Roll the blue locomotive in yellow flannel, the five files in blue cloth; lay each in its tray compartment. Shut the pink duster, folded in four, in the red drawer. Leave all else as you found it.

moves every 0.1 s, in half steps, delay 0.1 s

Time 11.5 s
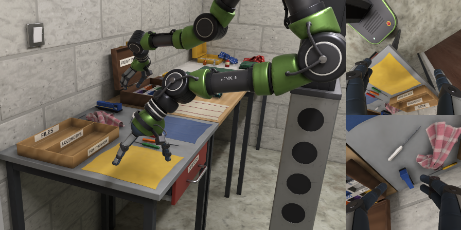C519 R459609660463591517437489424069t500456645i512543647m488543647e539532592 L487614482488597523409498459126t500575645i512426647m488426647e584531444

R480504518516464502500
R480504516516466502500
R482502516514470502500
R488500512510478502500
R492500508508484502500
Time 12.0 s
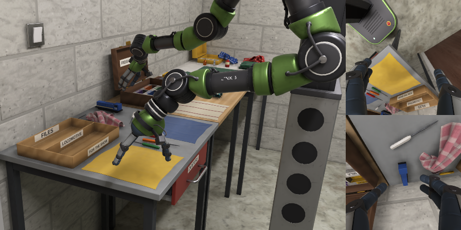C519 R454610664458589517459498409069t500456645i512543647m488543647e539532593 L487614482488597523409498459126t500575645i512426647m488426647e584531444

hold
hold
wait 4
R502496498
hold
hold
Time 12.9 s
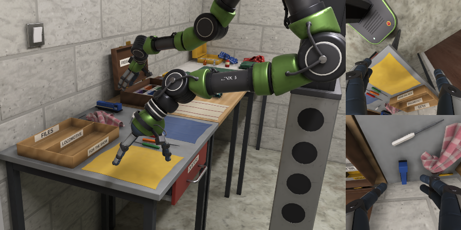C519 R453610665456588517463500407069t500456645i512543647m488543647e539532594 L487614482488597523409498459126t500575645i512426647m488426647e584531444

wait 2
R502496498 L502498498
Re502512498 Le502508498
Re506520496 Le504514498
Re506528496 Le506520498
Re506532496 Le506524496
Re508538496 Le506528496
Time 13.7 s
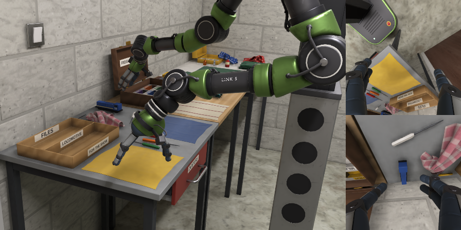C519 R454610665456588517463500407069t500456645i512543647m488543647e540535593 L487614482488597522409498459126t500575645i512426647m488426647e585533444

Re508542494 Le508532496
Re508546494 L502498500e508536496
Re508550496 Le508538496
Re506552496 Le508542496
Re504552496 Le508544498
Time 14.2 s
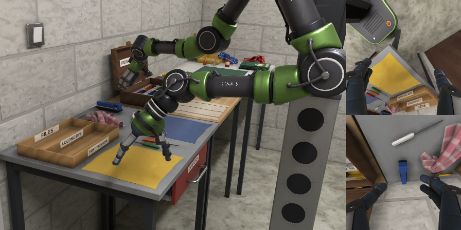C519 R454610665456588517463500407069t500456645i512543647m488543647e542545592 L487614482488597523409498459126t500575645i512426647m488426647e587540443

Re504552498 Le506546498
Re502552498 Le506546498
Re502552500 Le506546498
Re500550500 Le504548498
Re498550500 Le504548500
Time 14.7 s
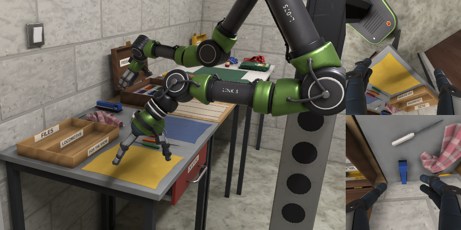C519 R454610665456588517463500407069t500456645i512543647m488543647e543556591 L487614482487597523409498459126t500575645i512426647m488426647e588549442

Re498550502 Le502550500
Re496550502 Le500550500
Re496548502 Le500552502
Re494548504 Le498552502
Re494548504 Le498554502
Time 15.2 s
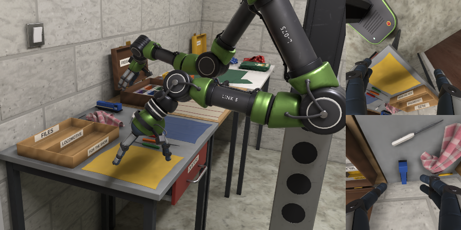C519 R454610665456588517463500407069t500456645i512543647m488543647e543568591 L487614482488597523409498459126t500575645i512426647m488426647e589560442

Re494542504 Le496550502
Re494534504 Le496542502
Re494526504 Le496532502
R502500500e496520504 L502502498e496526502
Re496514502 Le498520502
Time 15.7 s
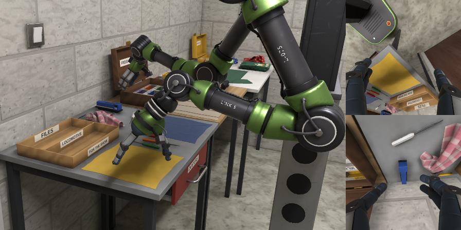C519 R454610665456588517463500407069t500456645i512543647m488543647e542576592 L487614482487597523409498459126t500575645i512426647m488426647e588570442

hold
hold
hold
R500502498t500501500i500499500m500499500 L500500500t500499500i500501500m500501500
R496506500t500503500i500498500m500498500 L498500502498504500500t500491500i500509500m500509500
R490514504t500511499i500492499m500492499 L496500506496508498500t500488500i500512500m500512500
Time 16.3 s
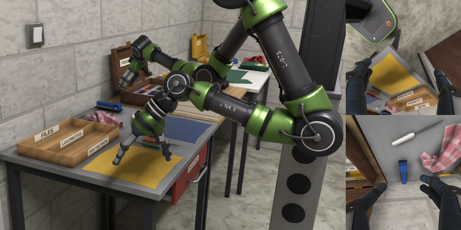C519 R454610665456588517463500407069t500456645i512543647m488543647e542578592 L487614482488597523409498459126t500575645i512426647m488426647e588572442

R478528508500502500500t500502500i500498500m500498500 L490498514492514498500t500489500i500511500m500511500
R466542515498504502500t500512498i500490499m500490499 L484496522488520496500t500489500i500511500m500511500
R454554519t500498501i500500501m500500501 L478494528484526496500t500489500i500511500m500511500
R448560523498504502500 L474494532482530496500t500489500i500511500m500511500
R448564523500504502500 L474494532482530496500t500489500i500511500m500511500
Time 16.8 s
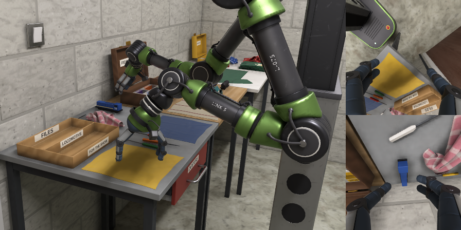C519 R448617668456588517462499408052t500466645i512535646m488535646e537575594 L484613485492598517405497470097t500558646i512444647m488444647e580577442

R452560521500504502500 L476494532484530496500t500489500i500511500m500511500
R460554517 L480494528486526496500t500489500i500511500m500511500
R468546512 L484494522488522496500t500489500i500511500m500511500
R476540508500500502500 L486496518490518496500t500489500i500512500m500512500
R482534506 L488496514492516496500t500499500i500501500m500501500
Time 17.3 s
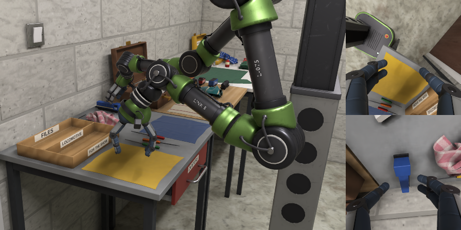C519 R437630672456588518460498408060t500461646i512538647m488538647e527567600 L479612492497600506400498491064t500541646i512460647m488460647e567583446

R486530504 L490496512494514498500t500492498i500506499m500506499
R488526504 L494496510494512498500t500496500i500504500m500504500
R490520502 L496498508496508500500t500493499i500506499m500506499
R494512502 L498500506498506500500t500484496i500513497m500513497
R498504500 Lt500497500i500503500m500503500
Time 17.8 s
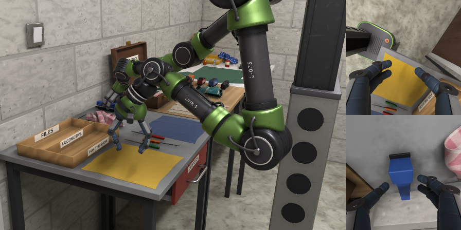C519 R433637674455588518460498408060t500461646i512538647m488538647e521560604 L476611495500600500400500501047t500532645i512468647m488468647e561585448

L500500500t500503501i500499501m500499501
hold
hold
hold
Rt500504500i500495500m500495500
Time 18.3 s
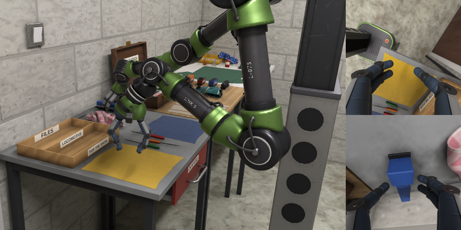C519 R433638674455588518460498408060t500461646i512538647m488538647e519558605 L476612495500600500400500503043t500531645i512471647m488471647e561586449

Rt500505500
Rt500505500i500495500m500495500
Rt500506500i500494500m500494500
Rt500506500i500494500m500494500
Rt500506499i500494499m500494499
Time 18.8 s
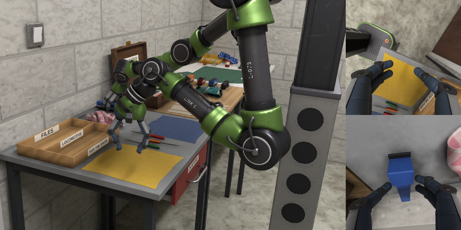C519 R433638674455588518460498408047t500468646i512531647m488531647e519558605 L476612495500600500400500502043t500531645i512471647m488471647e561586449

Rt500506499i500494499m500494499
Rt500506500i500494500m500494500
hold
Rt500505500i500495500m500495500
Rt500505500i500495500m500495500
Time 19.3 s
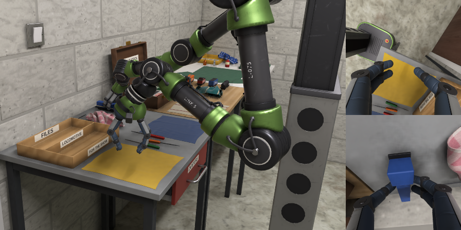C519 R433638674455588518460498408031t500476646i512523647m488523647e519558605 L476612495500600500400500502043t500531645i512471647m488471647e561586449

Rt500505500i500494500m500494500
Rt500505500i500495500m500495500
Rt500501500i500494500m500499500
Rt500502499i500498499m500498499
Rt500509497i500494498m500494498
Rt500516494i500490496m500489496
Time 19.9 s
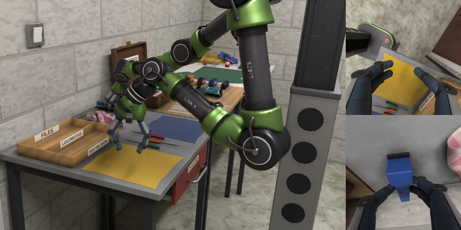C519 R433638674455588518460498408023t500479646i512518647m488519647e519558605 L476612495500600500400500502043t500531645i512471647m488471647e561586449

Rt500519492i500487495m500486495
hold
Rt500517493i500486495
Rm500485495
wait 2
R504494498
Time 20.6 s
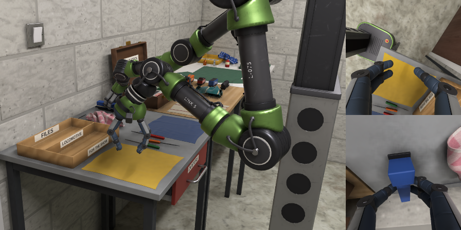C519 R433638674455588518460498408020t500482645i512518647m488518647e519558605 L476612495500600500400500502043t500531645i512471647m488471647e561586449

R504486498
R508476496
R510464494
R518458484500496500500
R528452476500492500500
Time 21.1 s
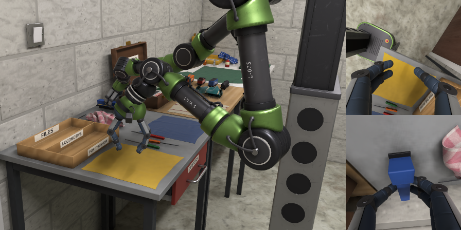C519 R434635673455588518460498408020t500482645i512518647m488518647e522561603 L476612495500600500400500502043t500531645i512471647m488471647e561586449

R541456459500486500500
R551458447500480502500
R559462435500476502500
R563464431500474500500
R561468425500472500500
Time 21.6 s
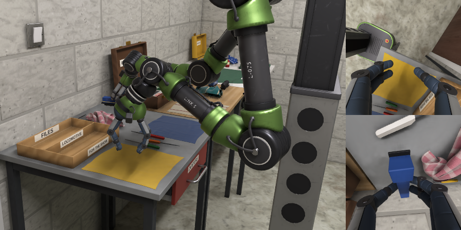C519 R444626663453588512472498404020t500482645i512518647m488518647e536575594 L476612495500600500400500502043t500531645i512471647m488471647e561586449

R555474419500470500500
R547482413500468500500
R537488407500464500500
R531494402500462500500
R524498398500462502500
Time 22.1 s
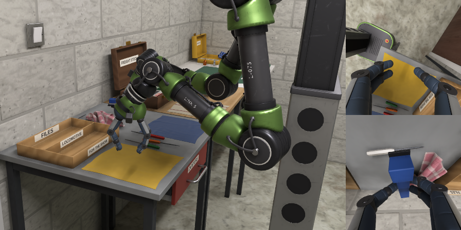C519 R455622645452588500496498400020t500482645i512518647m488518647e553584583 L476612495500600500400500502043t500531645i512471647m488471647e561586449

R522500396500462500500
R520500396500462500500
R520500396498460500500
R522500396498460500500t500516494m500485494
R522500396498460500500
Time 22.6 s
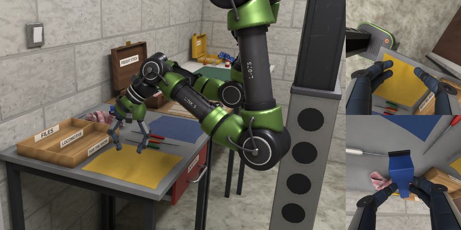C519 R460622622454588486525498403020t500482645i512518647m488518647e565588574 L476612495500600500400500502043t500531645i512471647m488471647e561586449

R522500396500462502500
R520502396500462502500
R520502396500462500500
R520500396498460500500
R522500396498460500500
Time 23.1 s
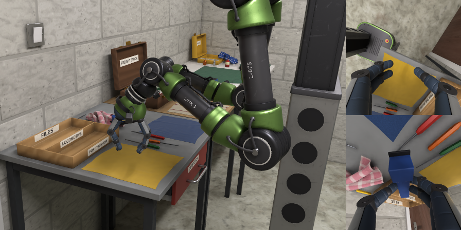C519 R465623598460588474552499415020t500482645i512518647m488518647e575590568 L476612495500600500400500502043t500531645i512471647m488471647e561586449

R522500396498460500500
R520500396500462500500
R520500396500462500500
R520500396498462500500
R522502398498462500500
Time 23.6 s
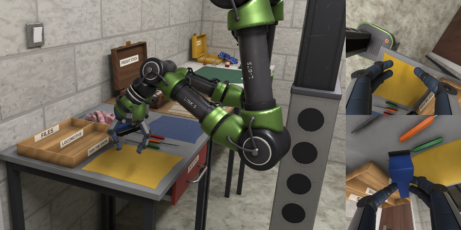C519 R469623575470588463575498434020t500482645i512518647m488518647e582590566 L476612495500600500400500502043t500531645i512471647m488471647e561586449

R520502400498462502500
R521504404500466502500
R519508410500472500500
R517514420500480500500
R515520430498486500500
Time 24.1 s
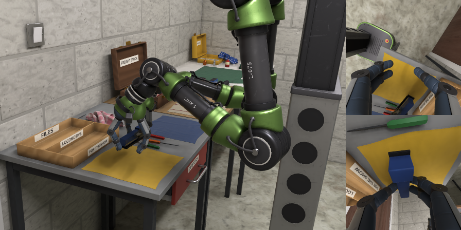C519 R474625554480588457589498455020t500482645i512518647m488518647e586589566 L476612495500600500400500502043t500531645i512471647m488471647e561586449

R513522438498490500500
R513524444498492500500
R511528452500494500500
R509528462500496500500
R506528476
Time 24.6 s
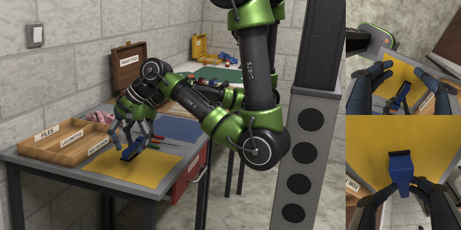C519 R476631541483588455592498461020t500482645i512518647m488518647e588589568 L476612495500600500400500502043t500531645i512471647m488471647e561586449

R504526488
R504520496
R502512498
R502504500
hold
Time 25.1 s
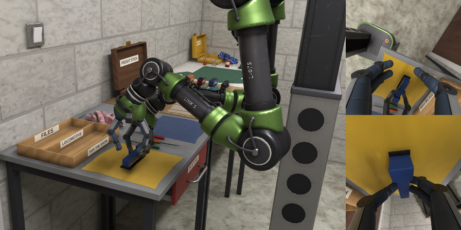C519 R477636538483588455592498462020t500482645i512518647m488518647e588589568 L476612495500600500400500502043t500531645i512471647m488471647e561586449

Rt500515495i500485494
R502498500500498500500
hold
hold
hold
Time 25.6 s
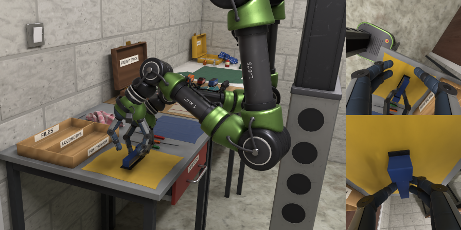C519 R477636538484588455593498462020t500481645i512517646m488518646e588589568 L476612495500600500400500502043t500531645i512471647m488471647e561586449

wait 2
R502500500
hold
R502502500
R502502500
R502504500
R502504500
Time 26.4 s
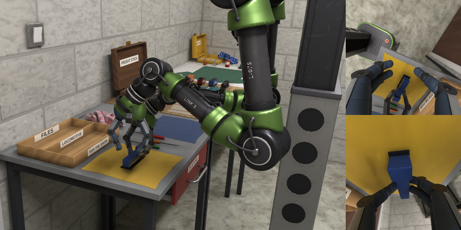C519 R477636538484588455593498462020t500481645i512517646m488517646e588589568 L476612495500600500400500502043t500531645i512471647m488471647e561586449

R502498500
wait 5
Rt500515495i500487495m500488496
Rt500507498i500494498m500494498
Rt500499500i500501500m500501500
Rt500498500i500502500m500502500
Rt500497500i500503500m500503500
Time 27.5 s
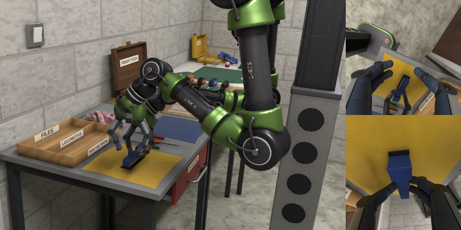C519 R477636539484588455593498462022t500479646i512519647m488519646e588589568 L476612495500600500400500502043t500531645i512471647m488471647e561586449

Rt500497500i500504500m500504500
Rt500491500i500509500m500509500
Rt500491500i500510500m500510500
Ri500508500
hold
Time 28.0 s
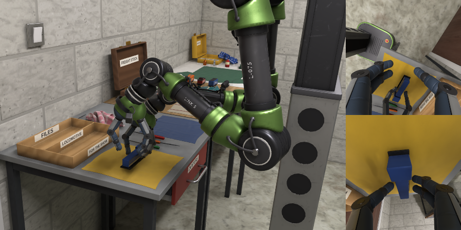C519 R477636538484588455593498462041t500470646i512528647m488528646e588589568 L476612495500600500400500502043t500531645i512471647m488471647e561586449

hold
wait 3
R502494500 L502500500t500495500i500504500m500504500
R502486502 L504502502500502500500t500494499i500505499m500505499
R502474504 L506504504500506500500t500497500i500503500m500503500
R504464506t500505500i500496500m500496500 L510506506500508500500t500494499i500505499m500505499
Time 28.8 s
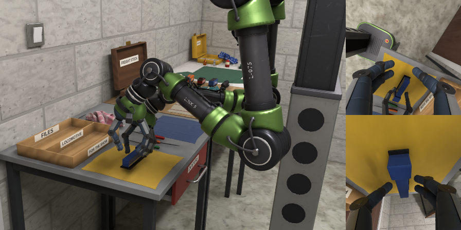C519 R477635539484588455593498462045t500468646i512531647m488531646e588589568 L476612495500600500400500503036t500527645i512474646m488474646e561586449

R514458508504500500500i500495500m500495500 L514512508500510500500t500487496i500511497m500511497
R526458512508502498500t500505500i500495500 L518518512500512500500t500497500i500503500m500503500
R542466517516502494500t500503499m500498500 L524526516500516500500t500504501i500497501m500497501
R556476523524502490500t500508498i500494499m500495499 L530534522500518500500
R572490529530502488500t500501500i500499500m500499500 L536542523500520500500
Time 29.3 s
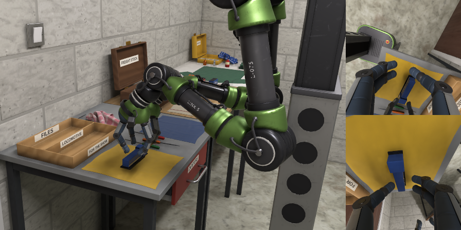C519 R482627542485591461592499461035t500474645i512525647m488526646e590589568 L479616498500600500401500512028t500523645i512478646m488478646e562585446

R583498533534502487500 L538546525500520500500
R582508531534502485500t500496501 L536548525500520500500
R578514525534502487500 L534550521500518500500
R568526515530500488500t500499500i500501500 L530552518502516500500
R558536509526500490500 L526552512502512500500
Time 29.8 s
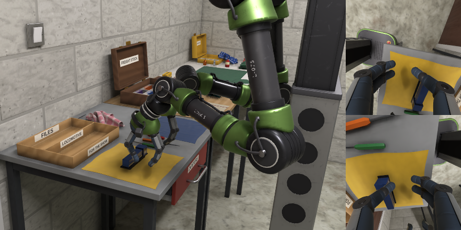C519 R499628549493599485592500460034t500474645i512524647m488525646e600587572 L487626503500600500404500527033t500526645i512475646m488475646e564582439

R548542503522500490500 L522548508502510500500
R538540499518500492500 L518542506
R528532498512500494500 L512532504500504500500
R518522498 L508522502500504500500
R510512498504500498500 L504510502
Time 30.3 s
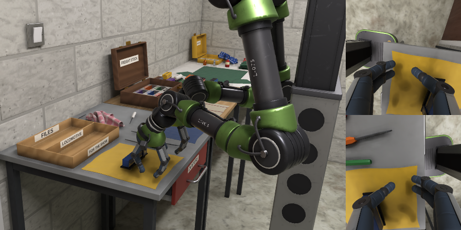C519 R508636550499600499592500460034t500474645i512525647m488525646e604586577 L491636505500600500405500533033t500526645i512475646m488475646e564581434

hold
hold
L502500500
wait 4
R500500500 L498498502
hold
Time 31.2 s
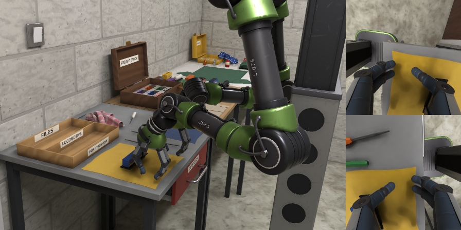C519 R509637550500600500592500460034t500474645i512525647m488525646e604586578 L491637505500600500406500534033t500526645i512475646m488475646e564581434

hold
hold
hold
R500504500 L500506500
R500510500 L498512500
R500516502 L496518500
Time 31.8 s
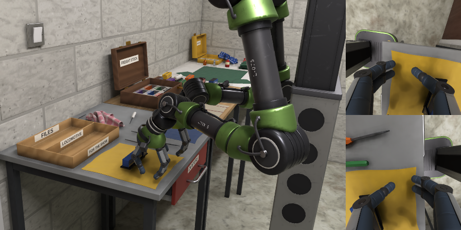C519 R509638550500600500592500460034t500474645i512525647m488525646e603586578 L491637505500600500406500534033t500526645i512475646m488475646e564581434

R500520502 L494522502
R500520502 L496522502
R500516500 L496518502
R500510500 L498510500
hold
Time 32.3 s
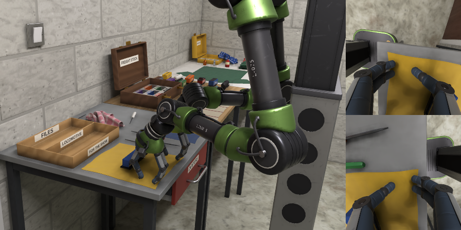C519 R509642550500600500592500460034t500474645i512525647m488525646e604586578 L490642506500600500406500534033t500526645i512475646m488475646e564581435

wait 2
L500500500
R500500500 L500502500
R500504500 L500504500
L502506500
R500506500 L502506500
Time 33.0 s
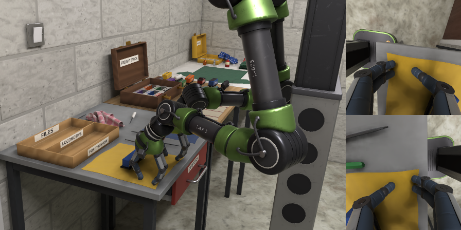C519 R509642550500600500592500460034t500474645i512525647m488525646e603586578 L490642506500600500406500534033t500526645i512475646m488475646e564581435

R500506500 L502506500
L500508500
L500506500
Li500499501m500499501
hold
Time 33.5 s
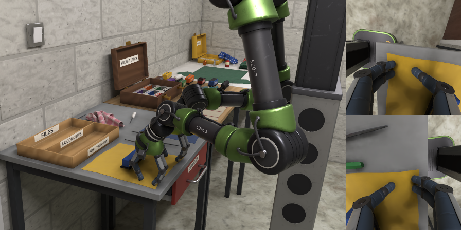C519 R509643550500600500592500460034t500474645i512525646m488525646e603586578 L490643506500600500406500534033t500526645i512476646m488476646e564581436

Rm500501501 L500504500t500501501
L500504500500498500500
Ri500500501 Li500498501m500498501
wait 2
Rt500502500i500498500m500498500 Lt500497499i500502500m500502500
R498504502t500508498i500494499m500494499 L498506502t500491497i500506498m500507498
R496504502500500502500t500514496i500489497m500489497 L496506502t500485495i500511497m500511497
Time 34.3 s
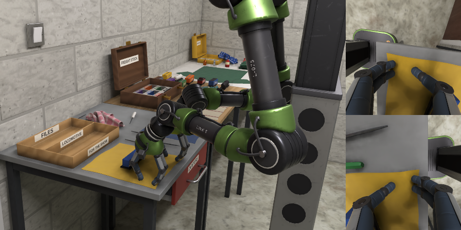C519 R509643550500600500592500460032t500475645i512524646m488524646e603586578 L490643506500600500406500533032t500525645i512476646m488476646e564582436

R496504502t500515495i500488497m500488497 L494504502t500486495i500511497m500511497
R496502502t500511496i500490497m500490497 L494502502t500490497i500509498m500508498
R496502502t500507498i500493499m500493499 L494500502t500494499i500506499m500506499
R494502502t500505499i500495499m500495499 L496500502t500507505i500496503m500497503
R494502502t500504500i500496500m500496500 L496502502t500507504i500496503m500496503
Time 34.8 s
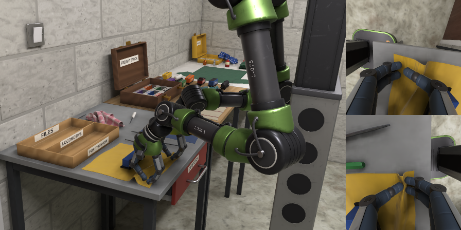C519 R507643550499600500592501460002t500492640i512510643m488510643e603586577 L489643506500600500406500533003t500508640i512489643m488489643e563582437

R496504502t500504500i500496500m500496500 L496502502t500501501i500500501m500500501
R496506502i500496500m500496500 L496504502t500500502i500501502m500501502
R496508502t500504499i500496499m500496499 L496504502
R496508502t500505499i500496499m500496499 L494506502t500500502i500501502m500501502
R496506504i500496499m500496499 Lt500498501i500503501m500503501
